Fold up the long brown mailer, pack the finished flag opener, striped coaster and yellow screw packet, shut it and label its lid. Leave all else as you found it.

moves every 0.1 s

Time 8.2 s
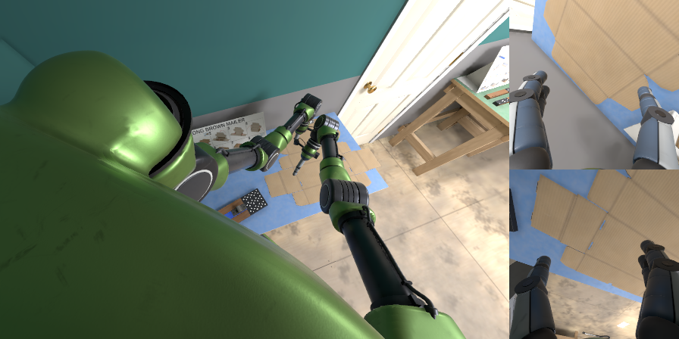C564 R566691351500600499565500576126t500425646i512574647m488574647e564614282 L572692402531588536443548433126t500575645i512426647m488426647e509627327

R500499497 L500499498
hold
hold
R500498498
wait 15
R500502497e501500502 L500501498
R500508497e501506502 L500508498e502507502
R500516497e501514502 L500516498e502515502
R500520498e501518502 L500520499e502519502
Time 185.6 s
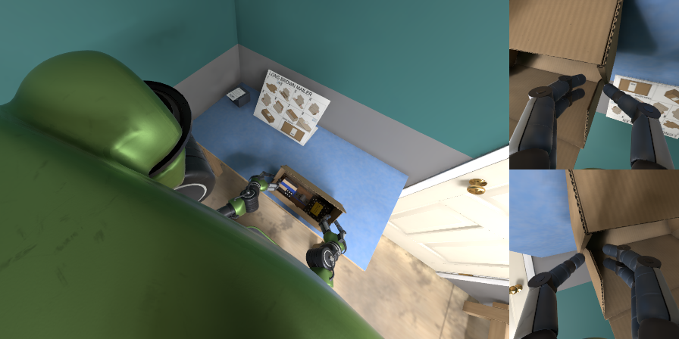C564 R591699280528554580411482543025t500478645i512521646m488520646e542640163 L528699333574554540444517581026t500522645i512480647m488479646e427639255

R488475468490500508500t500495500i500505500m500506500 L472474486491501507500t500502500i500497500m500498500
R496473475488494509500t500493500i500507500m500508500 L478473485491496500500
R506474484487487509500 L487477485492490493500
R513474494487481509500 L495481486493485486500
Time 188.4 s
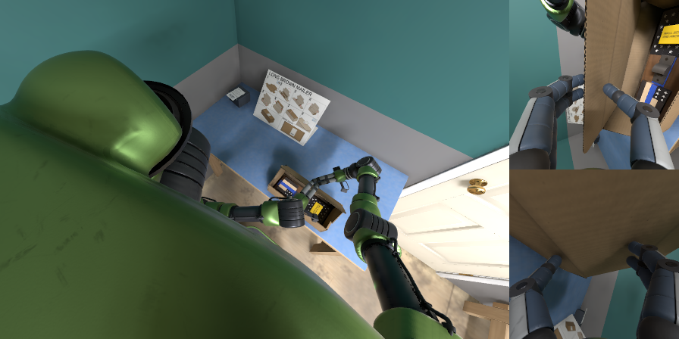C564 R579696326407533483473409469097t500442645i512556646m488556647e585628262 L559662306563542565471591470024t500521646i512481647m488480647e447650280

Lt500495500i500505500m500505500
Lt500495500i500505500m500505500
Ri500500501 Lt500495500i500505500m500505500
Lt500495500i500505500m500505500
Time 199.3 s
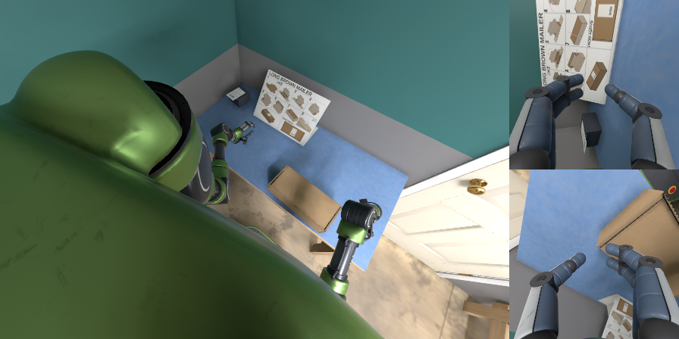C564 R609682287517597520402518493027t500480646i512523647m488524647e548652198 L499701417574524563486597480031t500524645i512477646m488477646e467650301

Rt500506500i500494500m500494500 L485504538513493498500
Rt500506500i500494500m500494500 L492502521
Rt500506500i500494500m500494500
Rt500506500i500494500m500494500
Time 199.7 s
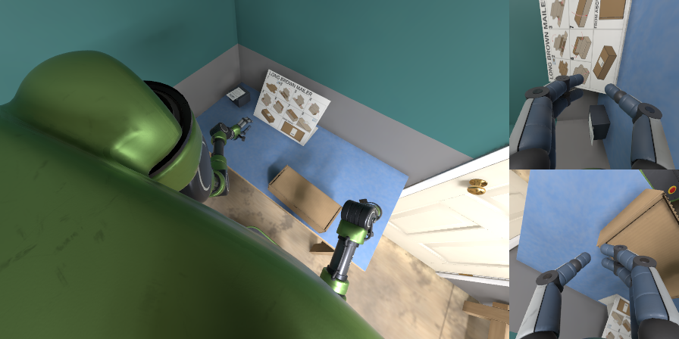C564 R609682287517597519402518494012t500487646i512517647m488517647e548652198 L496701425572517568488599488031t500524645i512477646m488477646e466648307

Rt500506500i500494500m500494500
Rt500506500i500494500m500494500
Rt500505499i500494499m500494499
Ri500494499m500494499
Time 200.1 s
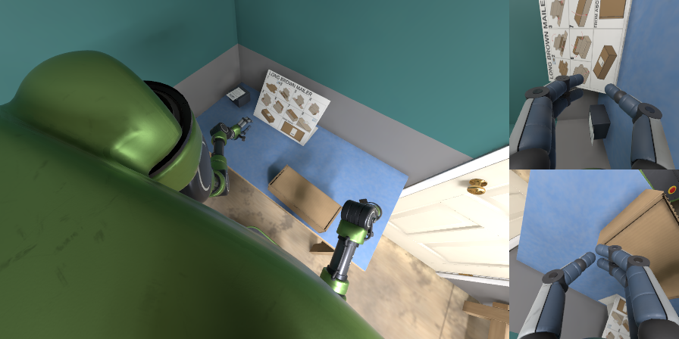C564 R609682287517597519402518494000t500494646i512510647m488510647e548652198 L496701425571517568488599488031t500524645i512477646m488477646e466648308

Ri500494500m500494500
R501500499i500495500m500495500
Rt500504499i500498499m500498499
Rt500512495i500492496m500492496
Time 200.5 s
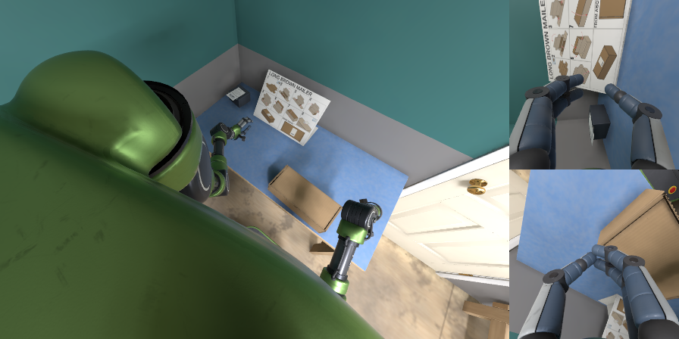C564 R609682287517597519402518494000t500496645i512505646m488506646e548652198 L496701425571517568488598488031t500524645i512477646m488477646e466648307

Rt500519489i500486492m500486492
Rt500515491i500488494m500488494
Rt500508496i500493497m500494497
Rt500501500i500499500m500499500
R500500498t500498501i500501501m500501501 B501504500
B503513500
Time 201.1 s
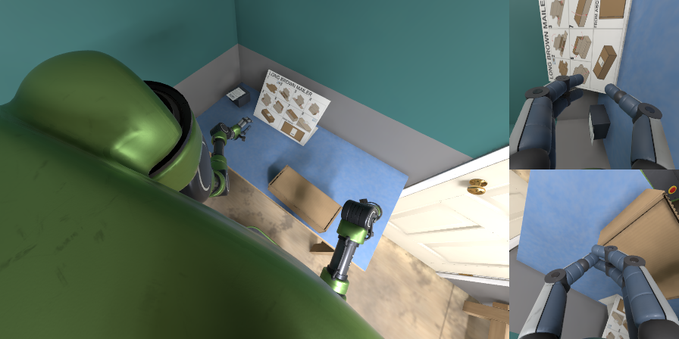C564 R609682287517597520402518494000t500498644i512505646m488505646e548652199 L496701425571517568488598488031t500524645i512477646m488477646e465648308

B506524500
Ri500499499 B509535501
B511544501
B513552501
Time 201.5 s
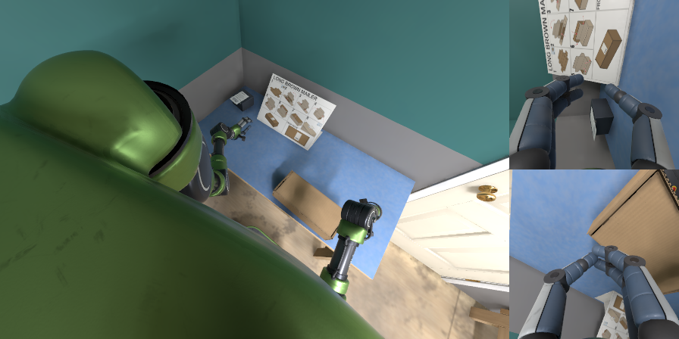C564 R609682288517597520402518494000t500497644i512505646m488506646e547652200 L495701426571517568487599488031t500524645i512477646m488477646e464648309

B514557501
B515560501
B515561501
B515561501
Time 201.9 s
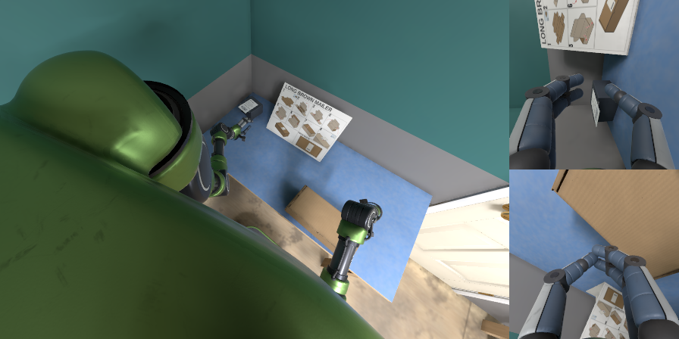C564 R610682287517597519402518494000t500497644i512505646m488506646e548652198 L496702425571517568488598488031t500524645i512477646m488477646e466648307

B515559501
Rt500501500 B514554501
B512547501
Rm500499499 B509538501
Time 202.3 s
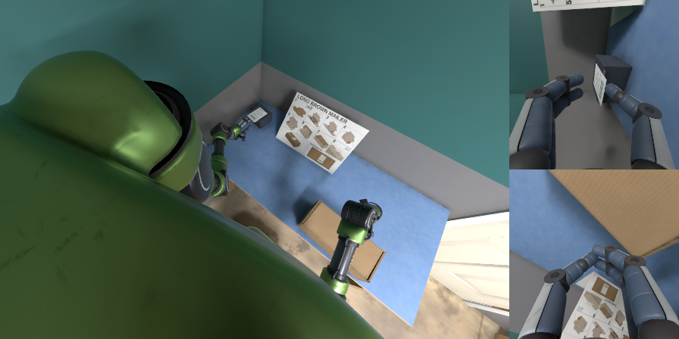C564 R610682286517597519402519493000t500497645i512506646m488506646e549652197 L496702425571517568488598488031t500524645i512477646m488477646e466648306

B507529501
B504518500
hold
hold
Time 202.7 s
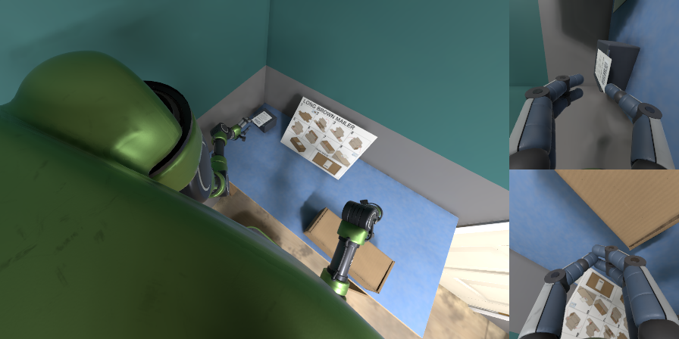C564 R610682286517597519402519494000t500497645i512506646m488506646e549652196 L497702424571517568488598488031t500524645i512477646m488477646e467648305

hold
hold
hold
hold
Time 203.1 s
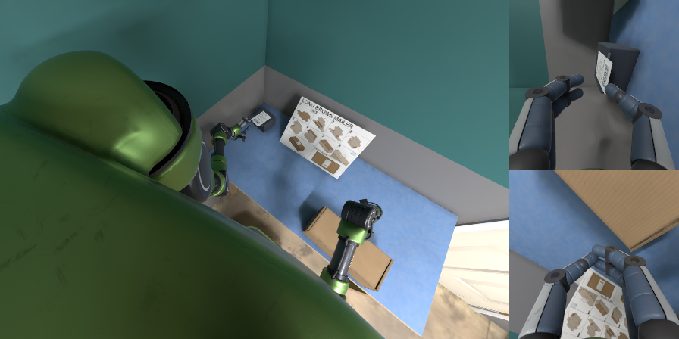C564 R609682287517597520402518494000t500497645i512506646m488506646e548652199 L496701426571517568488599488031t500524645i512477646m488477646e465648308

hold
hold
hold
L500498498
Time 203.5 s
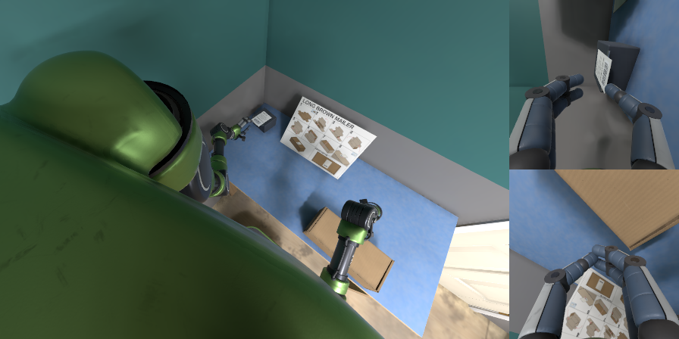C564 R610682287517597519402518494000t500497645i512506646m488506646e548652198 L496701425571517568488598488031t500524645i512477646m488477646e466648307

L497497497
L493496496
L494498497
L498500500
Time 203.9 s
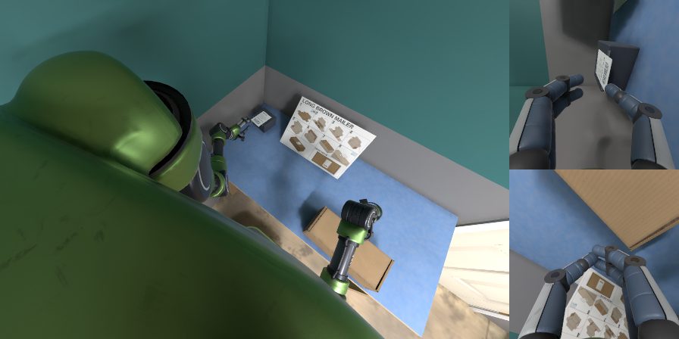C564 R609682287517597519402518493000t500497645i512506646m488506646e548652198 L494701425571517568488598488031t500524645i512477646m488477646e465648307

L501502501
hold
hold
hold
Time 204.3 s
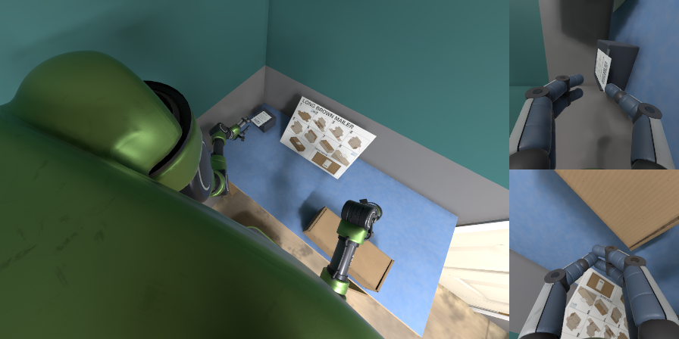C564 R609682287517597519402518494000t500497645i512506646m488506646e548652198 L495702425571517568488598488031t500524645i512477646m488477646e465648308

hold
L502503501t500498500i500501500m500501500
L505509505t500495499i500503500m500503500
L510516510t500499500i500501500m500501500
L515521514
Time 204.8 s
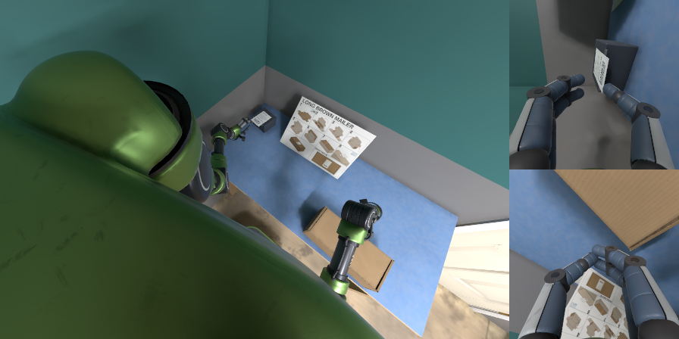C564 R609682287517597520402518494000t500497645i512506646m488506646e548652198 L496704427571517568488599488026t500521645i512479646m488478646e465647310

L520520518
L522516520
L521509518
L516504514
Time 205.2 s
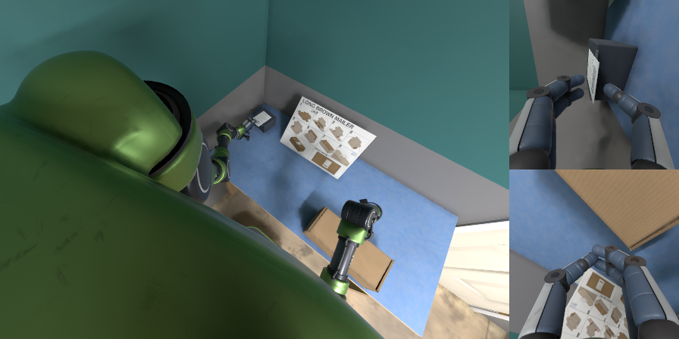C564 R609682287517597519402518494000t500497645i512506646m488506646e548652198 L503710433571517568488599488028t500523645i512478646m488478646e467642321

L510501508
hold
hold
Lt500496500i500503500m500503500
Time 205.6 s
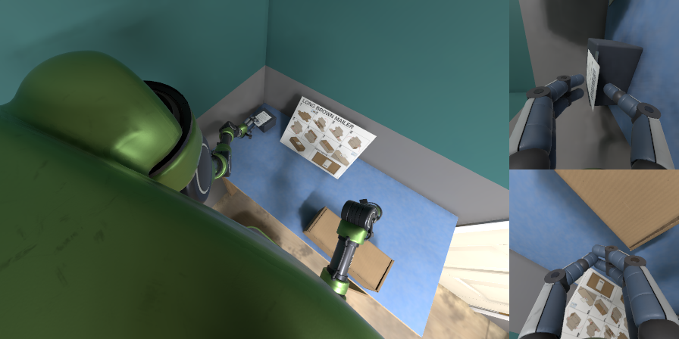C564 R609682287517597519402518494000t500497645i512506646m488506646e548652198 L505711435571517568488599488028t500523645i512478646m488478646e468640324

Li500504500m500504500
Lt500495500i500504500
Lt500495500i500504500m500504500
Lt500496500i500504500m500504500
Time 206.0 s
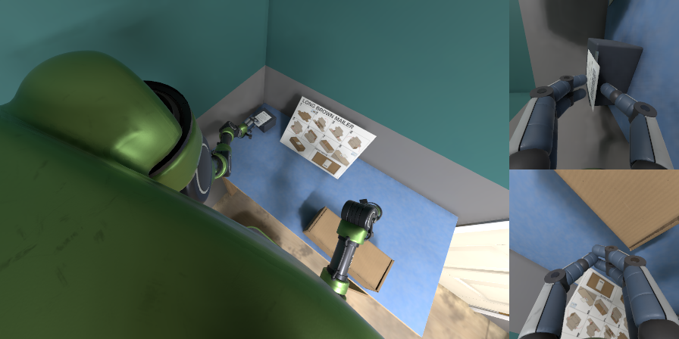C564 R609682287517597519402518493000t500497645i512506646m488506646e548652198 L505711435571517568488598488018t500517645i512482646m488482646e468640324

Lt500495500i500504500m500504500
Lt500495500i500504500m500504500
Lt500495500i500504500m500504500
Lt500495500i500504500m500504500
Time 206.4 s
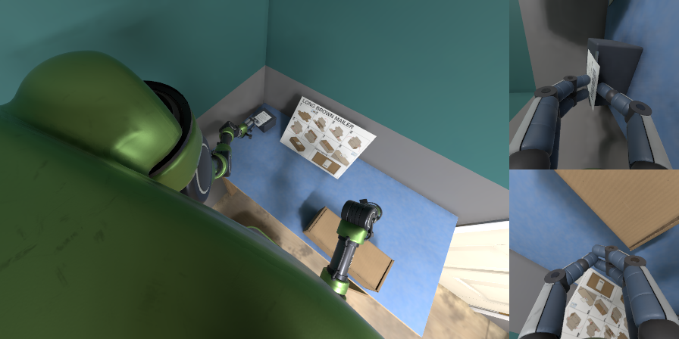C564 R609682287517597519402518494000t500497645i512506646m488506646e548652198 L505711435571517568488598488008t500512645i512487646m488487646e468640324

Lt500495500i500504500m500504500
Lt500495500i500504500m500504500
Li500504500m500504500
Li500505500m500504500
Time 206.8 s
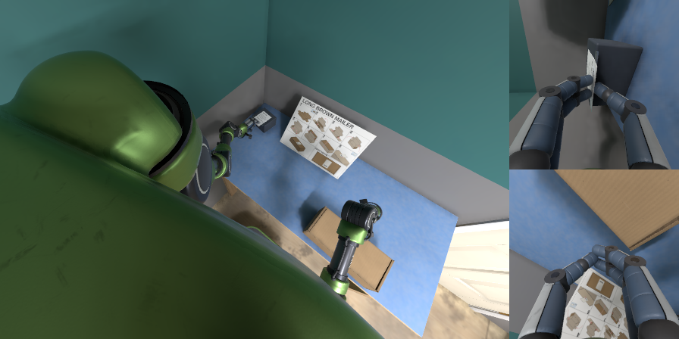C564 R609682287517597519402518494000t500497645i512506646m488506646e548652198 L505711435571517568488598488000t500507646i512491647m488491647e468640324

Lt500497498i500502499m500501499
Lt500492496i500504498m500504498
Lt500488493i500508496m500508496
Li500509496
